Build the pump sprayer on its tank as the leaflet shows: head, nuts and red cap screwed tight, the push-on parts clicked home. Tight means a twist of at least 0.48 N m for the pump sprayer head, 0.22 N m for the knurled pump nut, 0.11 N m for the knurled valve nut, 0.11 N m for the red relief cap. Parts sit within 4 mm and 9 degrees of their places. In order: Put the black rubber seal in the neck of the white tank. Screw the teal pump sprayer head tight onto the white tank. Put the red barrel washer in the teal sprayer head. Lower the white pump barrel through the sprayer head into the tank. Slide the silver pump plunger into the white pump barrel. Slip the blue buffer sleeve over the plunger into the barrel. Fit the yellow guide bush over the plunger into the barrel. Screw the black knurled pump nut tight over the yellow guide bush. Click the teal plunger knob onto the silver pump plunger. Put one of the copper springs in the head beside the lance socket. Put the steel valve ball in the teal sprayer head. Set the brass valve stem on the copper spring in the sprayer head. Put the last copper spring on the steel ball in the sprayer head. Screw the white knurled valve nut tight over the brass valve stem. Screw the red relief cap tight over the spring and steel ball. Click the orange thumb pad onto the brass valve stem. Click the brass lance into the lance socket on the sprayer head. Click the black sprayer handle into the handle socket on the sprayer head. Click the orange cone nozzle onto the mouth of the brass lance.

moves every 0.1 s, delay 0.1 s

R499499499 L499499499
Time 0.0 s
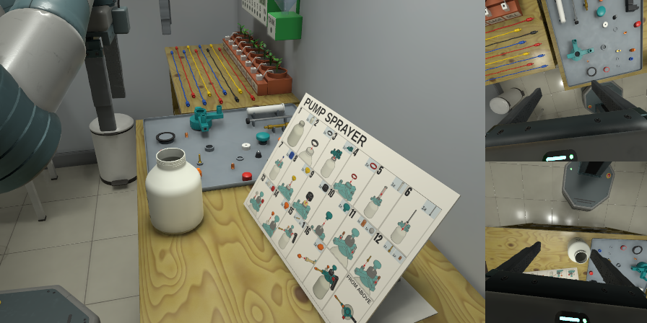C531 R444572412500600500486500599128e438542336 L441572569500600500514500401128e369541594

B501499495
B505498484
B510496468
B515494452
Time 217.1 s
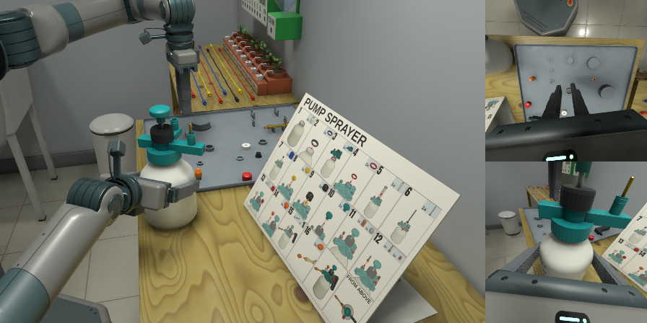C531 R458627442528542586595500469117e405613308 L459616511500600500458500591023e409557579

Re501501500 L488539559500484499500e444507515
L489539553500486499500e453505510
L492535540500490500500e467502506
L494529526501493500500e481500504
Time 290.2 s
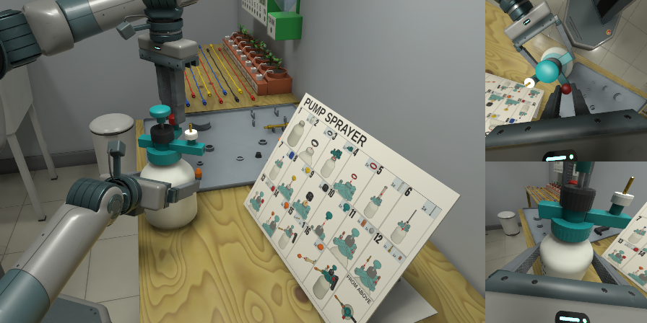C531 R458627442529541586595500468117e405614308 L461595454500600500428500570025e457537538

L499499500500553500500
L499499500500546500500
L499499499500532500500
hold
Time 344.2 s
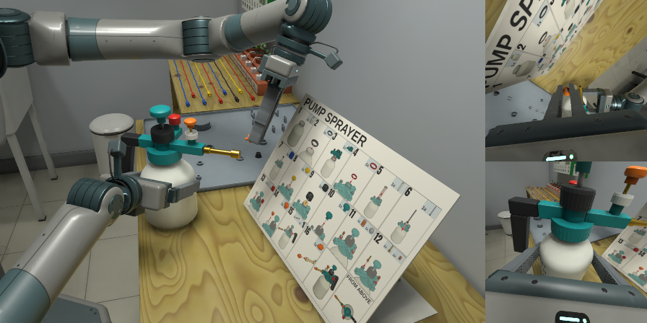C531 R458627442528542586595500469117e404614308 L505599435462592486471474408017e473564506

L503505473513502512500e507458429
L502506477512501511500e501461430
L497507483509501508500e499470447
L490510491506500505500e499480472
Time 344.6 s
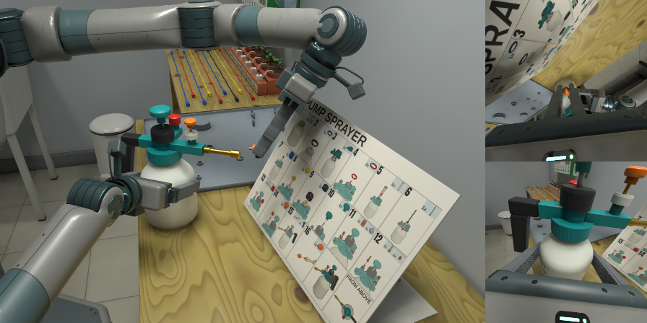C531 R458627442528542586595500469117e404613308 L507601426449586500472484405017e476551484

L488509497503500502500e499489492
L490507501
hold
hold
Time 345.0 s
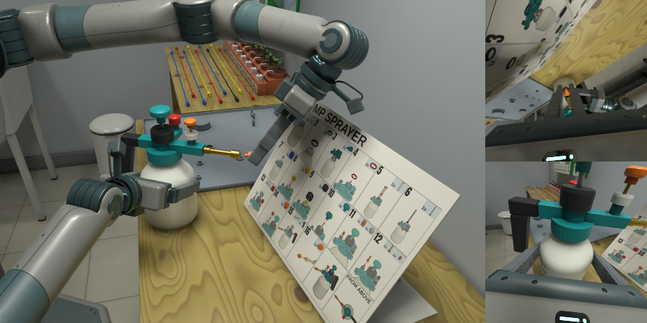C531 R458627442529542586595500468117e404614308 L504604425446584504472486405017e475545478

hold
hold
hold
hold
hold
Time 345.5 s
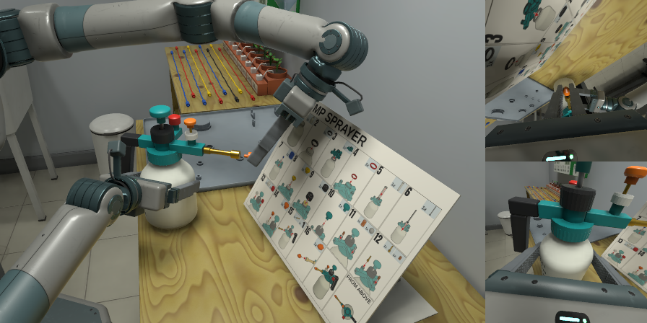C531 R458627442529542586595500468117e404614308 L504604425446584504472486405017e475545479

L498499501
hold
hold
L499499501
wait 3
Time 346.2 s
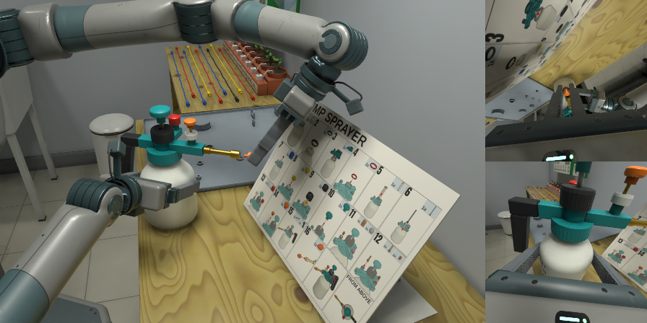C531 R458627442529542586595500468117e404614308 L504604425446584504472486405017e475545479

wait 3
L497500500
L496500500
L495500500
L494499501
L494499501
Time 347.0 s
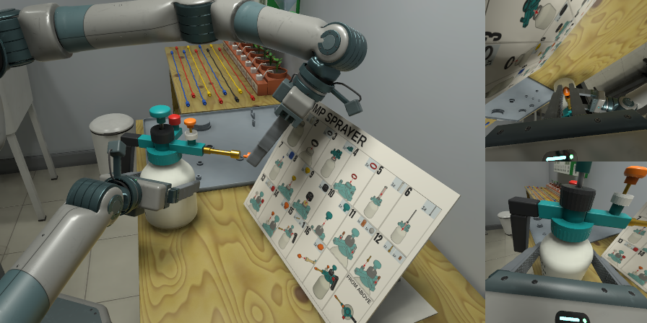C531 R458627442529542586595500468117e404614308 L503604425446584504472486405017e475545479

L494499502
L494499501
L494499501
L494498501
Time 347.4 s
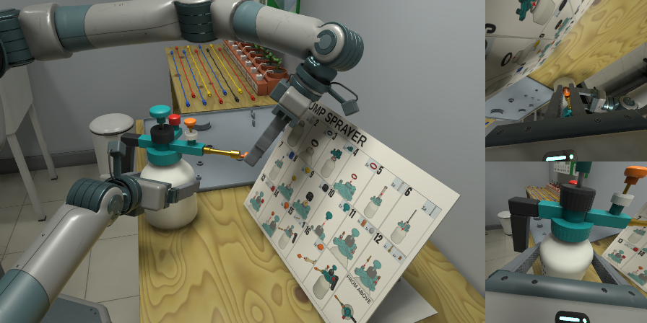C531 R458627442529542586595500468117e404614308 L502604426446584504472486405017e475545481

L494498501
L493498501
L493499501
L493499501
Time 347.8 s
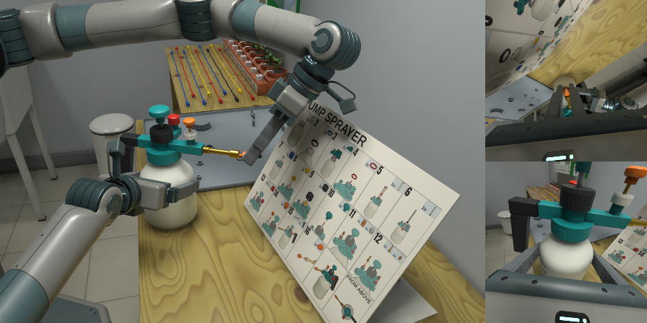C531 R458627442529541586595500469117e404614308 L501604426447584504472487405017e475544483

L493500501
L493500501
L493500501
L493500501
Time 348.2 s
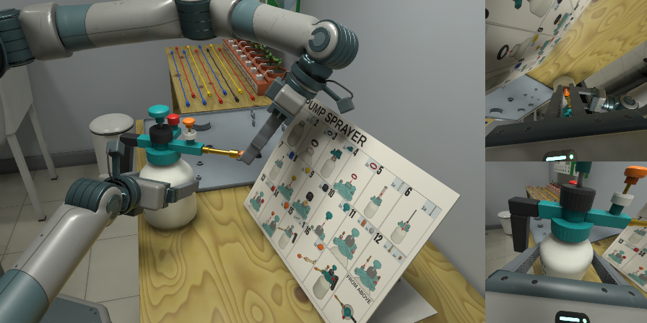C531 R458627442529541586595500469117e404614308 L500604426447585504472487405017e475544484

L492500501
L492500501
L491500501
L491501501
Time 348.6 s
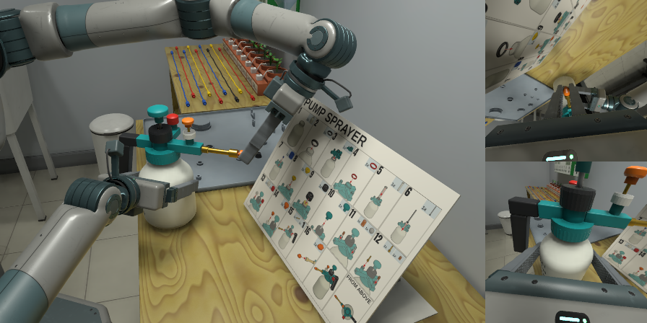C531 R457627442529541586595500469117e404614308 L500604427447585503472487405017e475544485

L491501502
L491501502
L491501502
L491500501
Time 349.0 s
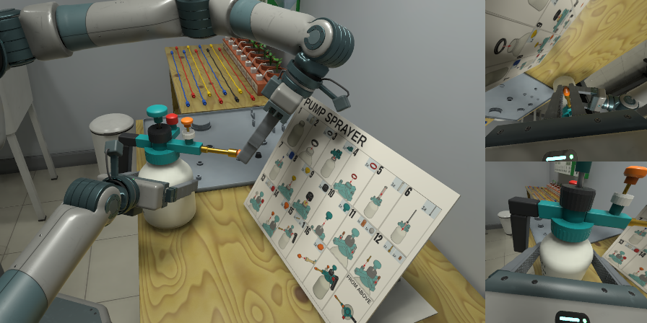C531 R457627442529541586595499469117e404614308 L499604427447585503472487405017e475544486

L491500501
hold
L490501501
L490501502501500502500
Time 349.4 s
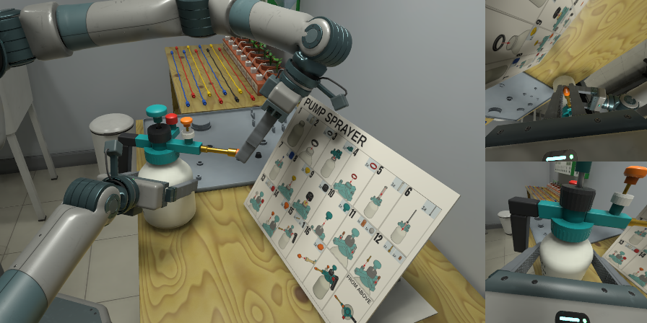C531 R457627443529541586595499469117e404614308 L498603427447585503472487405017e475544487

L489501502
hold
hold
hold
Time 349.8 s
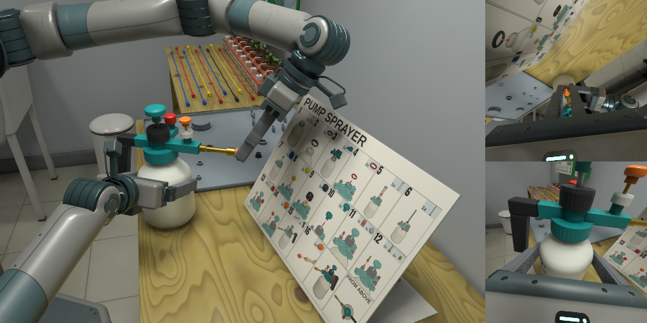C531 R457627443528541587595499470117e404614308 L498603427448585503473487405017e475543488

hold
L496503500
L500503499500501502515
L501502498
hold
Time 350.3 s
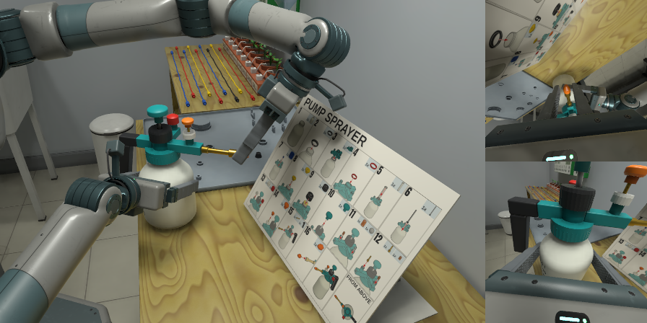C531 R458627442528542586595501469117e404614308 L497604427447584504473487405032e475544488

hold
hold
hold
hold
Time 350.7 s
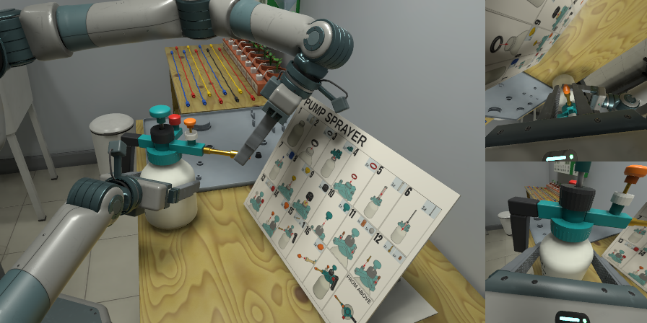C531 R458627442528542586595501469117e404614308 L498604427446584504472486405032e475544486

R499499500500500499515 L502491500
L504480500501500500510e499489487
L507463500e497475482
R498499500500500500500 L509451499500500500522e495468478
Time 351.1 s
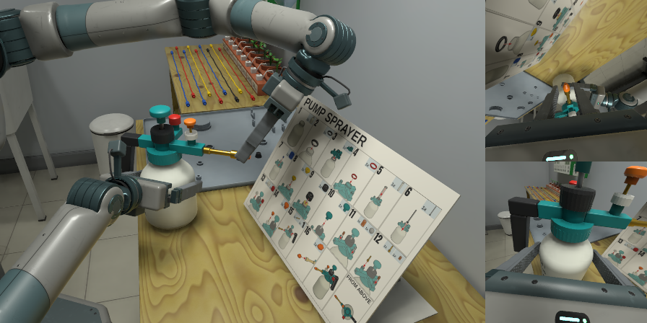C531 R458627442528542586595500469128e404614308 L499601427446584504472487405042e475544485

L509442499e493463476
L507442499500500499509e491457473
R499499500 L505450500e489458473
L503461500e489464476
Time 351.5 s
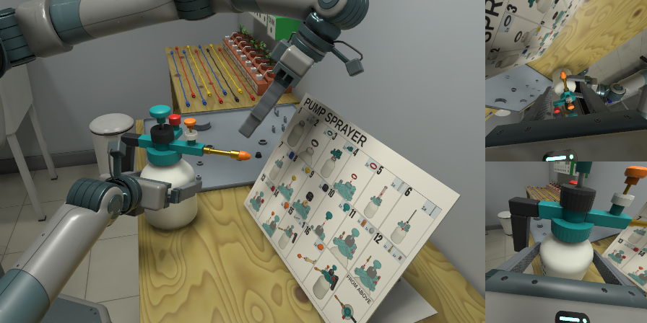C531 R458627442528542586595500469128e404614308 L502585427446584504473486405071e473532480

L501475500e493478481
Le496489487
hold
hold
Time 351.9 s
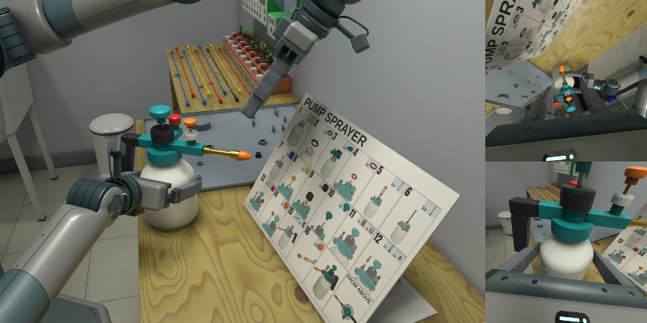C531 R458627442528542586595501469128e404614308 L503577426446584504472487405071e470523475

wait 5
R499500501
hold
hold
R496495493
R493491484
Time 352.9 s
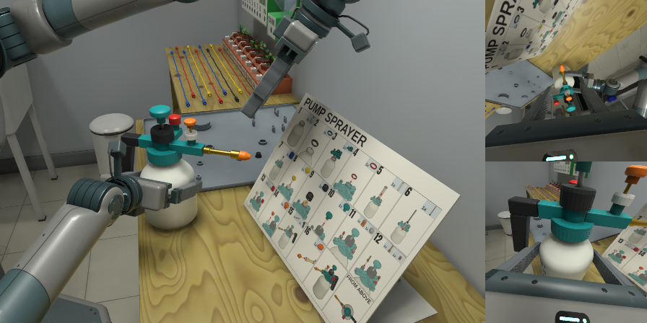C531 R458627442528542586595500469128e404614308 L503577427446584504472487405071e470522475

R490486473
R487483466
R486481461e482477463
R486479460
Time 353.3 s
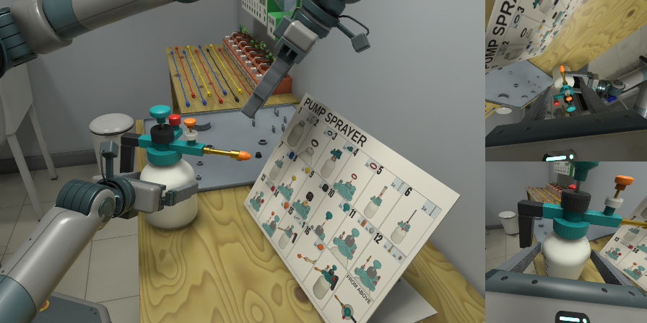C531 R456624436529542586595500468128e401611302 L503577427446584504472487405071e470522475

R486479459
R486479461
R487482466
R490486473
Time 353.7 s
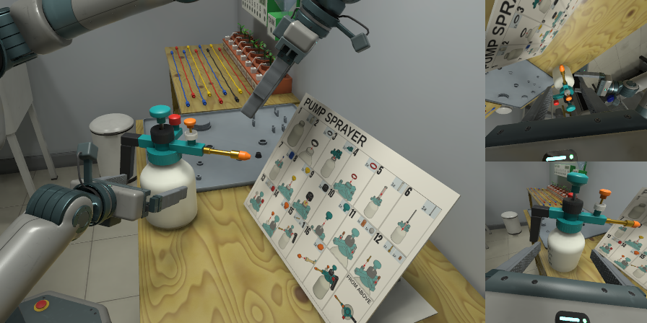C531 R452618424529542586595500468128e395604291 L503577426446584504472487405071e470522475

R493491483
hold
hold
hold
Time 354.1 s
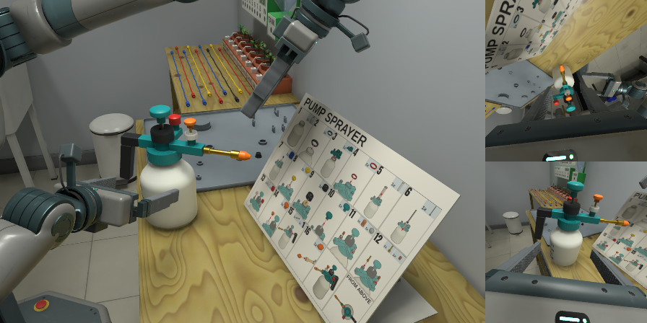C531 R450615417529542586595500468128e390600285 L503577426446584504472487405071e470522475

hold
hold
hold
hold
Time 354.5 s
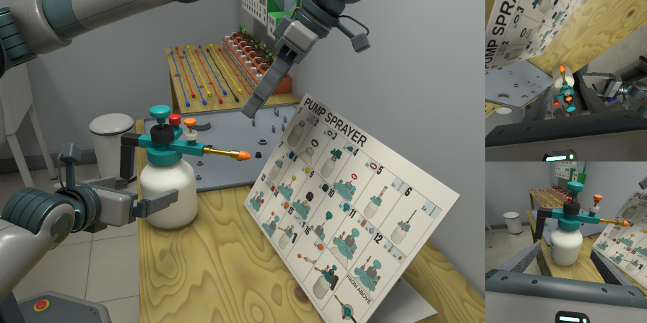C531 R450615416528542586595501469128e390600285 L503577426446584504472487405071e470522475

hold
hold
hold
hold
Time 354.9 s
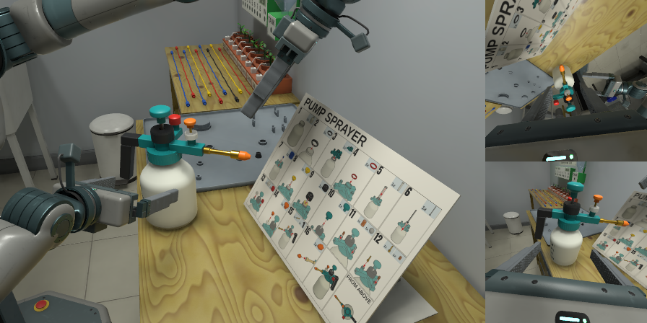C531 R450615416528542586595501469128e390600285 L503577426446584504472487405071e470522475

done
